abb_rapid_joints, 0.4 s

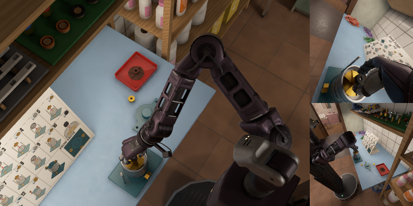R joints 120 15 -131 125 50 -28 78, 391 64 162, 0 -1 -100, 52 85 -1, 30, tips 13 18 104, 20 61 106, 5 60 106, -8 34 49, -18 35 44. Torso joints 681. Base. Camera 160 277 1305, 23 -33 -91, -81 -59 1
MoveAbsJ [120.4,15.2,-130.8,125.2,49.6,-27.7,78.0], vmax, fine, tool0;
g_MoveTo 29.7;
Set_thumb [12.9,18.3,104.3];
Set_index [20.0,61.0,105.8];
Set_middle [5.0,60.1,105.6];
Set_ring [-7.9,33.7,49.4];
Set_little [-18.4,34.6,44.3];
Set_torso [681.4];
Set_base [0.0,0.0,0.0];

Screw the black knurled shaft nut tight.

MoveAbsJ [128.4,5.1,-146.9,112.5,31.0,15.2,73.2], vmax, fine, tool0;
Set_thumb [13.0,17.5,104.4];
Set_index [20.0,61.3,105.8];
Set_middle [5.0,60.4,105.6];
Set_ring [-7.9,33.8,53.8];
Set_little [-17.3,32.5,48.9];
